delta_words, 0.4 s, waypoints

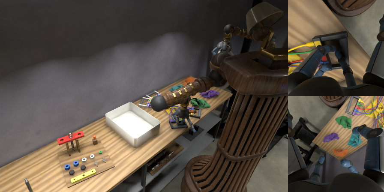R 750 665 1702, 0 100 0, -70 0 72, 163, tips 0 -148 155, 80 0 179, 0 35 132, -80 0 179. L 388 1150 1341, -1 100 0, 70 1 -72, 163, tips 0 149 154, 12 0 179, 0 -34 132, -10 -3 178. Base. Camera 1170, 3 54 84, 100 -5 0

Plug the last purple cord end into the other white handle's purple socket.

R right 0 close 1t500500500i500500500m500500500r500500500 L left 10 near 19 tipaway 0t500499500i500500500m500501500r492511504 B500500500
